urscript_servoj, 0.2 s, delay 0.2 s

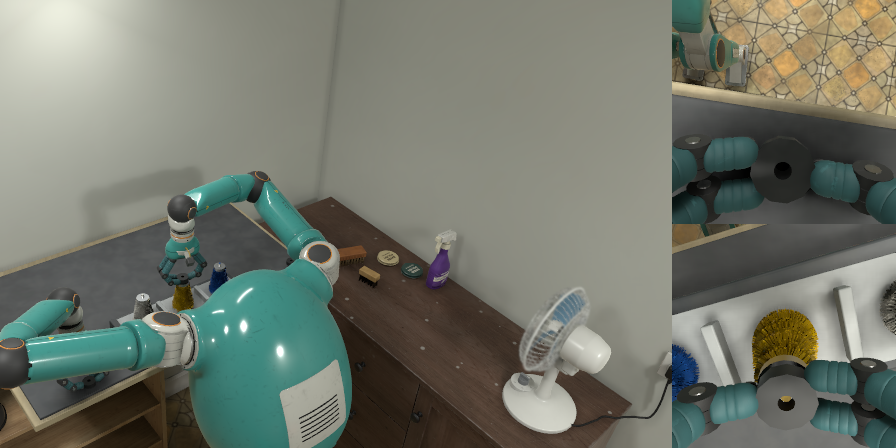R joints 118 34 -60 114 -72 100 -149, 318 32 146, 0 0 -100, 22 97 0, 23, tips 0 -21 131, 12 18 132, -12 20 132. L joints 102 113 -92 139 -71 82 139, 240 350 12, -30 -4 -95, -10 100 -1, 23, tips 0 21 129, 12 -21 130, -12 -17 129. Torso joints 431. Base. Camera -915 769 1323, 57 -61 -56, -67 -73 11
servoj([2.0637, 0.6006, -1.0419, 1.9850, -1.2625, 1.7477, -2.5958]) # right
rq_move(209) # right
set_thumb([0.000, -0.021, 0.131]) # right
set_index([0.012, 0.018, 0.132]) # right
set_middle([-0.012, 0.020, 0.132]) # right
servoj([1.7751, 1.9749, -1.6042, 2.4330, -1.2419, 1.4345, 2.4339]) # left
rq_move(209) # left
set_thumb([0.000, 0.021, 0.129]) # left
set_index([0.012, -0.021, 0.130]) # left
set_middle([-0.012, -0.017, 0.129]) # left
set_torso([0.431])
set_base([0.000, 0.000, 0.0000])

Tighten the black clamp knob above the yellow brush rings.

servoj([2.0684, 0.6001, -1.0495, 1.9839, -1.2609, 1.7431, -2.5436]) # right
rq_move(239) # right
set_thumb([0.000, -0.007, 0.121]) # right
set_index([0.012, 0.008, 0.124]) # right
set_middle([-0.012, 0.007, 0.124]) # right
servoj([1.7739, 1.9745, -1.6054, 2.4328, -1.2424, 1.4339, 2.4333]) # left
rq_move(239) # left
set_thumb([0.000, 0.017, 0.128]) # left
set_index([0.012, -0.015, 0.128]) # left
set_middle([-0.012, -0.017, 0.130]) # left
set_base([0.000, 0.000, 0.0001])
